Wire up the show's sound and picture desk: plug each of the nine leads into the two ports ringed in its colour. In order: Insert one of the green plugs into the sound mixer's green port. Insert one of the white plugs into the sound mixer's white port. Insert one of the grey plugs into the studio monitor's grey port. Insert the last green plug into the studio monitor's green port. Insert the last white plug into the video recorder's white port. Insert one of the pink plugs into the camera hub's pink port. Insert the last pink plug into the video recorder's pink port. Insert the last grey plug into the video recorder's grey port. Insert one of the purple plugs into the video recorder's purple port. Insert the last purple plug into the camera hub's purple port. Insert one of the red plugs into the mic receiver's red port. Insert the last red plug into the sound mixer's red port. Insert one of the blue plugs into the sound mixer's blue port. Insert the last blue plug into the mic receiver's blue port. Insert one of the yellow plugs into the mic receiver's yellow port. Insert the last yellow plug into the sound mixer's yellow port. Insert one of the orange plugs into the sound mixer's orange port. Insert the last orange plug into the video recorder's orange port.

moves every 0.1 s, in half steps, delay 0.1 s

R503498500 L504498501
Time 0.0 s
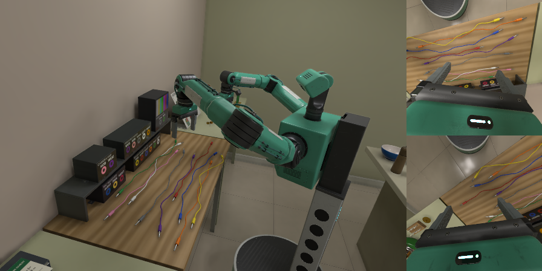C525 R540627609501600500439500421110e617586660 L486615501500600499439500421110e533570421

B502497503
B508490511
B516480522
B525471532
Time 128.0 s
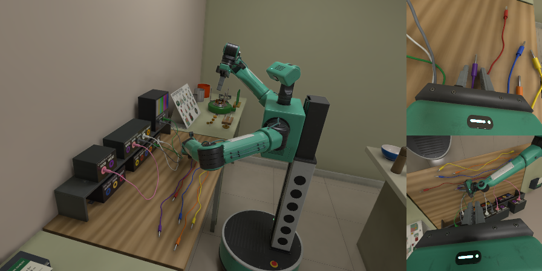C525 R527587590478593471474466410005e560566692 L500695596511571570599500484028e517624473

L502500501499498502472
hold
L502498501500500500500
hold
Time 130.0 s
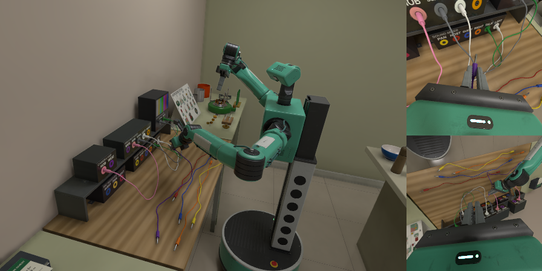C525 R527587590478593471474466410005e560566692 L467658544449571549569500573011e551614443

L417472402500444500500
L403478419500446500500e473480518
L391490453499452502500e441466539
L387500484497458500500e419464555
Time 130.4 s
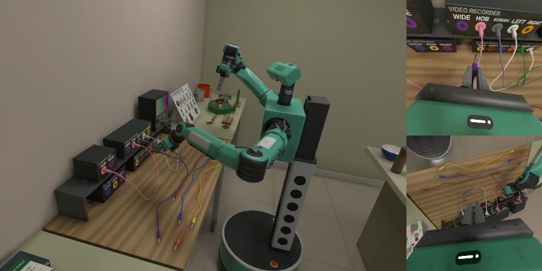C525 R527587590478593471474466410005e560566692 L447654527434570526537500593011e547611446

L404506508497474500500e422472558
L427508517499490502500e438484549
L457504516e464490531
L480500511
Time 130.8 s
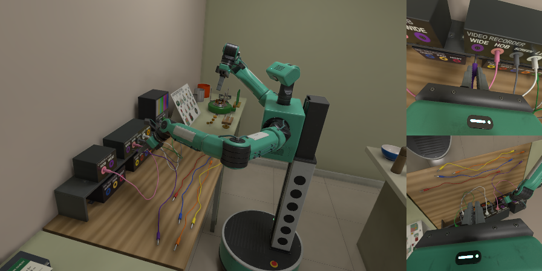C525 R527587590478593471474466410005e560566692 L430656528431571518525500597011e536607455

hold
hold
hold
hold
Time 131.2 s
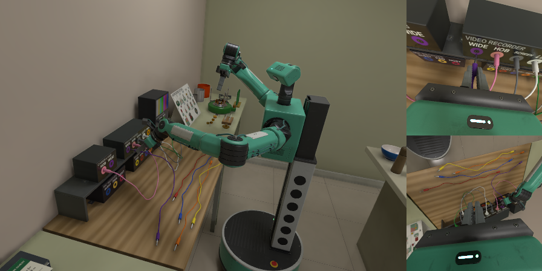C525 R527587590478593471474466410005e560566692 L429655529431570518526500597011e535607455

hold
L502498501
hold
hold
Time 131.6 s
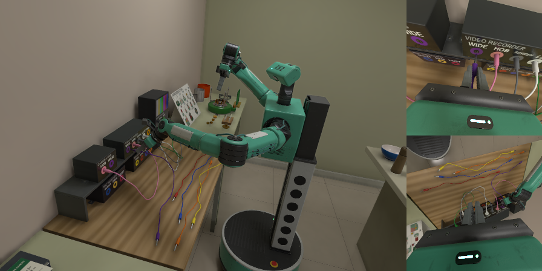C525 R527587590478593471474466410005e560566692 L429656529431570518526500597011e535607456

hold
hold
hold
L502498501
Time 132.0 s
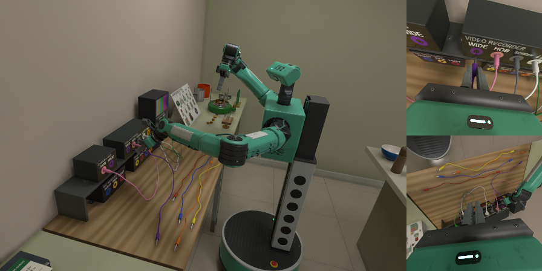C525 R527587590478593471474466410005e560566692 L429656529431570518526500597011e535607456

L499500502501500498500
L494500501
L490498503
L492498504
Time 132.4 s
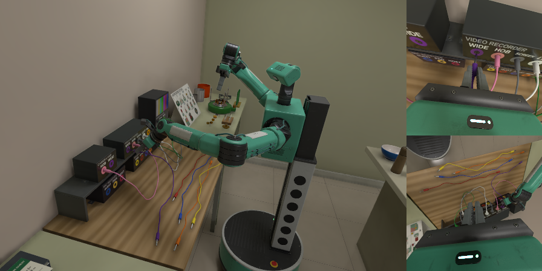C525 R527587590478593471474466410005e560566692 L428656529432571518526500597011e534607456

L492498504
L492498504
L495498504
hold
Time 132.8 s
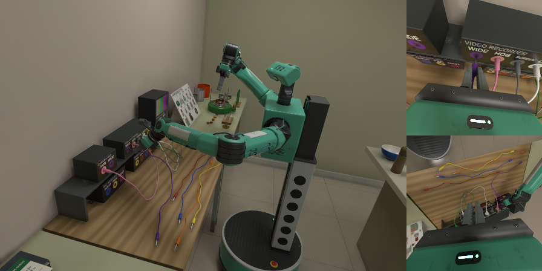C525 R527587590478593471474466410005e560566692 L426656530432571518526500597011e532607458

hold
hold
hold
hold
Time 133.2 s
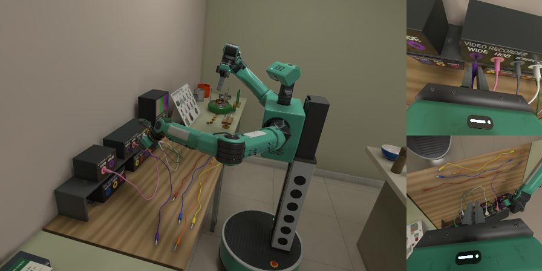C525 R527587590478593471474466410005e560566692 L426656530432571518526500597011e532607458

L496498502498498499500
L487498505
L478498507499498502500
L474496509
